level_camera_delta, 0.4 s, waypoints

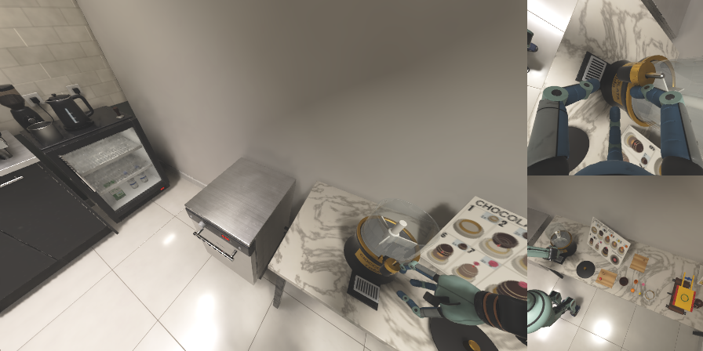R 395 549 157, -28 81 52, 57 -29 77, 49, tips 0 -34 146, 19 23 144, -30 17 147. Base. Camera 744, 0 68 74, 100 0 0

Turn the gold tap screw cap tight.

R474504510499498500501t500499500i512488503m500500500 B500500500
